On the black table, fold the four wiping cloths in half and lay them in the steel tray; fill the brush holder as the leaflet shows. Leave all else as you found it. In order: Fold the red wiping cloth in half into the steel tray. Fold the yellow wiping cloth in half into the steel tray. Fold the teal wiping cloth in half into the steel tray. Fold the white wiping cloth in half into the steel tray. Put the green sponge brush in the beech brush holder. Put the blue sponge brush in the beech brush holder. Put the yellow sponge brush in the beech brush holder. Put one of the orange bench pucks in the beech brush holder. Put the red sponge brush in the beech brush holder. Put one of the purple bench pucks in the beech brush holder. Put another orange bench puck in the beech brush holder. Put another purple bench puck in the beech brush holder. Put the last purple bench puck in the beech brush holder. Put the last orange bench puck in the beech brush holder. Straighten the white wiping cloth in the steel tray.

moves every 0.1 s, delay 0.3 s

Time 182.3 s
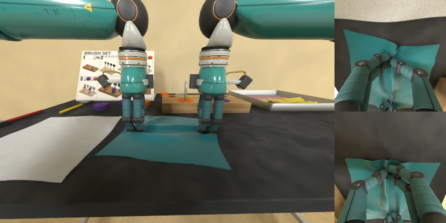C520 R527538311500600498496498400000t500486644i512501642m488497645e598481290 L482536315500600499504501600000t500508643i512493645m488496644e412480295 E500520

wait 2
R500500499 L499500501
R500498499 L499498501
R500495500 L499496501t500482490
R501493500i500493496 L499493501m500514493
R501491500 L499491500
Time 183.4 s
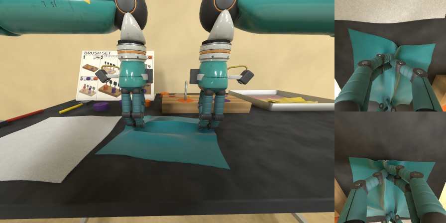C520 R527535311500600497496497400000t500488644i512500642m488497645e598479290 L482533315500600499504501600000t500508643i512499644m488497644e412478295 E500520

R500481500 L500480500t500481489
R501478500 L500478500
R501476500 L500476500
R500474500 L499474500
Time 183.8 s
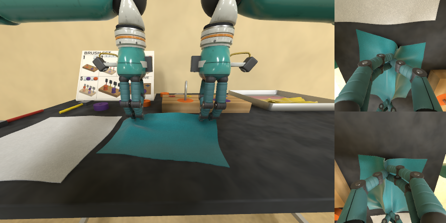C520 R527527311500600497496497400000t500488644i512500642m488497645e597475291 L482525315500600499504501600000t500507643i512500644m488497644e412473296 E500520

R500472500 L499473500
R501472499e499479501 L499472501e502480500
R501472499e500472499 L500472501e502472499
R500472500e499474499 L500472500e502473498
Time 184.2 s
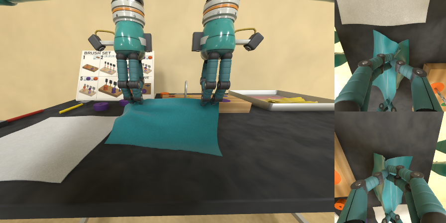C520 R527517311500600497496497400000t500488644i512500642m488497645e597471292 L482516315500600499504501600000t500507643i512500644m488497644e412469296 E500520

R500473500e498480499 L499472500e502475497
R501478500e498481498 L499477500e501477497
R501482500e499480497 L499482501e501481497
R501491500e500487498 L499491500e501491498
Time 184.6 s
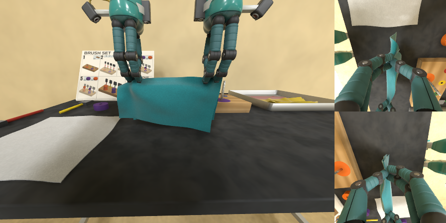C520 R527505311500600498496498400000t500488644i512500642m488497645e597460291 L482503315500600499504501600000t500507643i512500643m488497644e413459296 E500520

Le501499500
hold
hold
hold
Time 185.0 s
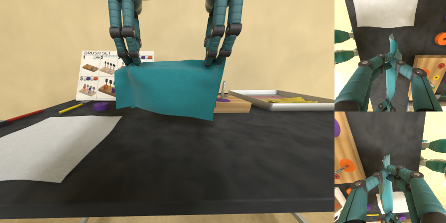C520 R527497311500600497496497400000t500488644i512500642m488497645e596453290 L482495315500600499505501600000t500507643i512500643m488497644e413451295 E500520

hold
hold
hold
hold
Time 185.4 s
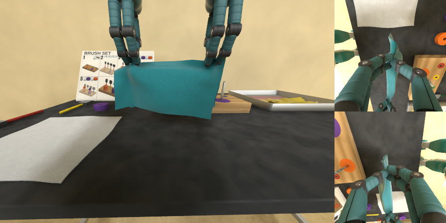C520 R527494313500600497498497400000t500488644i512500642m488497645e597450294 L483492316500600499502501600000t500507643i512500643m488497644e414449295 E500520

hold
hold
hold
hold
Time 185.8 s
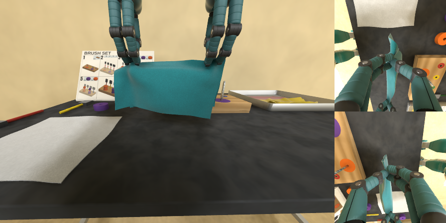C520 R527494313500600497498497400000t500488644i512500642m488497645e597450294 L483492316500600499502501600000t500507643i512500643m488497644e414449295 E500520

hold
hold
hold
hold
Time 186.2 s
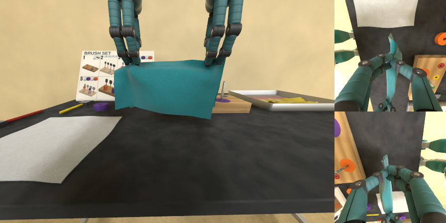C520 R527494313500600497498497400000t500488644i512500642m488497645e597450294 L483492316500600499502501600000t500507643i512500643m488497644e414449295 E500520

hold
hold
hold
hold
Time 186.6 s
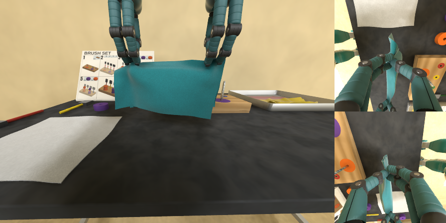C520 R527494313500600497498497400000t500488644i512500642m488497645e597450294 L483492316500600499502501600000t500507643i512500643m488497644e414449295 E500520

R499499500 L501500500
R499498500 L501498500
R499499500
L500500500500500501500
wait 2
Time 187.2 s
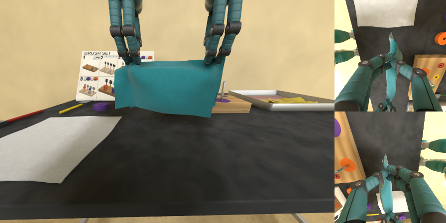C520 R527493313500600497498497400000t500488644i512500642m488497645e597450294 L483491316500600499502501600000t500507643i512500643m488497644e414448295 E500520

hold
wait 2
B500498500
B501495500
B501493500
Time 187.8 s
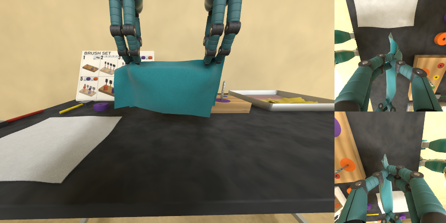C520 R527493313500600497498497400000t500488644i512500642m488497645e597450295 L483491316499600499502501600000t500507643i512500643m488497644e415448295 E500520

L501500501 B501491500
B502488501
B502486501
B502484500
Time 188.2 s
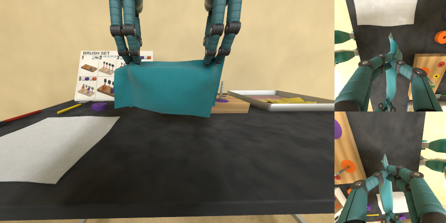C520 R524496312500600497498497400000t500488644i512500642m488497645e594452293 L481494315499600499503501600000t500507643i512500643m488497644e412450294 E500520

B503482500
B503479501
B503477501
L501500500 B504475501
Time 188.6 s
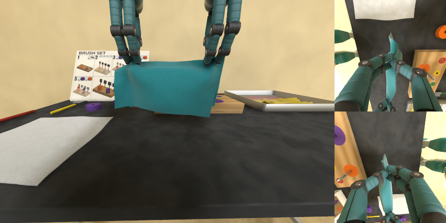C520 R526495313500600497498497400000t500488644i512500642m488497645e595451295 L482493316499600499502501600000t500507643i512500643m488497644e413449295 E500520

B504474501
B504472501
B504470500
B505468500
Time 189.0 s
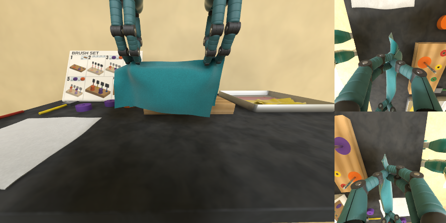C520 R526494312500600497498497400000t500488644i512500642m488497645e595450293 L483492315499600499502501600000t500507643i512500643m488497644e413449294 E500520

B505467501
B505466501
B505465501
B505464501
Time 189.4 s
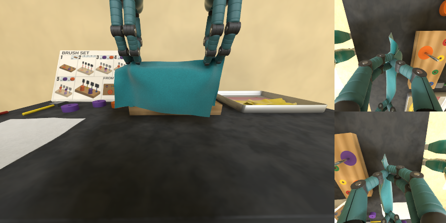C520 R527496315500600497496497400000t500488644i512500642m488497645e596452295 L483494319499600499504501600000t500507643i512500643m488497644e415451299 E500520

B505463501
B506462501
B506461501
B506460502
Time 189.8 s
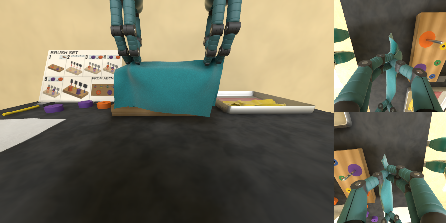C520 R529495312500600497496497400000t500488644i512500642m488497645e598451292 L485493316499600499504501600000t500507643i512500643m488497644e417450296 E500520

B506460502
B506461501
B505461501
B505460501
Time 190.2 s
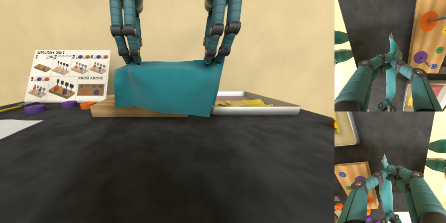C520 R525492312500600497496497400000t500488644i512500642m488497645e592449292 L481490316499600499504501600000t500507643i512500643m488497644e410447296 E500520

B506460501
B506461501
B506462501
B506463501
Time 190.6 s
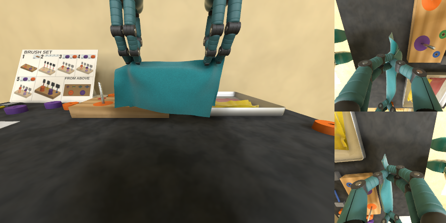C519 R532496314500600497497497400000t500488644i512500642m488497645e602452295 L489494317499600499503501600000t500507643i512500643m488497644e420451297 E500520

B505464501
B505464501
B505465501
B505467501
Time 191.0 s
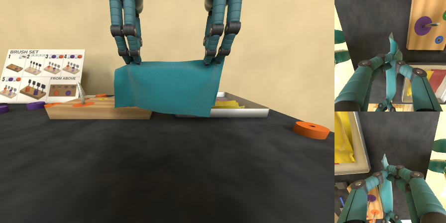C520 R524494312500600497497497400000t500488644i512500642m488497645e592451292 L480493315499600499503501600000t500507643i512500643m488497644e410449295 E500520

B505468501
B504470501
B504471501
B504473501
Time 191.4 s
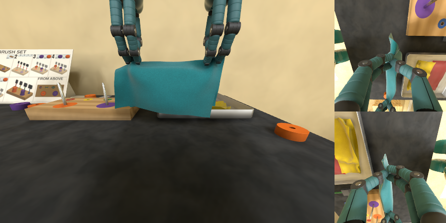C520 R526496309500600497497497400000t500488644i512500642m488497645e596452290 L483494312499600499503501600000t500507643i512500643m488497644e414450292 E500520

B504475501
B503477500
B503479500
B503481501
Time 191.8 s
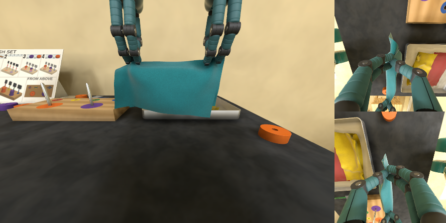C520 R525494312500600497497497400000t500488644i512500642m488497645e594450293 L482492316499600499503501600000t500507643i512500643m488497644e412449295 E500520

B502483501
B502486500
B502488500
B502490500
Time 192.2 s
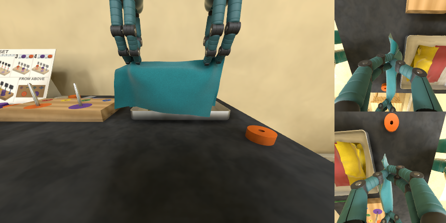C521 R526497316500600497497497400000t500488644i512500642m488497645e595454296 L482495319499600499504501600000t500507643i512500643m488497644e413452299 E500520

B501492500
B500495500
hold
hold
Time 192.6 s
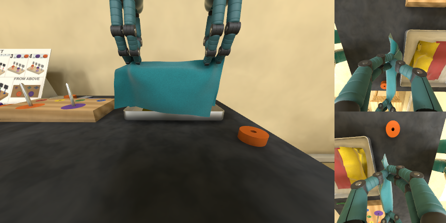C520 R524494312500600497496497400000t500488644i512500642m488497645e593450292 L481492316499600499504501600000t500507643i512500643m488497644e412448296 E500520

hold
hold
hold
hold
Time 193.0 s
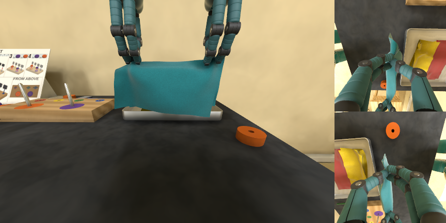C520 R522492314500600497496497400000t500488644i512500642m488497645e591449294 L478490318499600499504501600000t500507643i512500643m488497644e410447298 E500520

hold
hold
hold
hold
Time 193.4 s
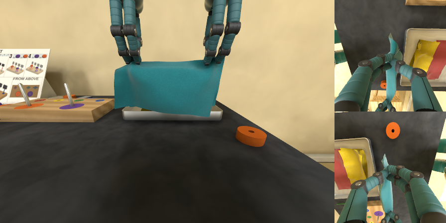C520 R522492314500600497496497400000t500488644i512500642m488497645e591449294 L478490318499600499504501600000t500507643i512500643m488497644e410447298 E500520

hold
L500500500
hold
hold
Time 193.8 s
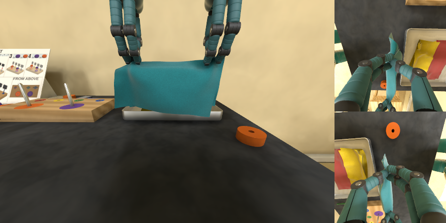C520 R522492314500600497496497400000t500488644i512500642m488497645e591449294 L478490318499600499504501600000t500507643i512500643m488497644e410447298 E500520

hold
hold
hold
hold
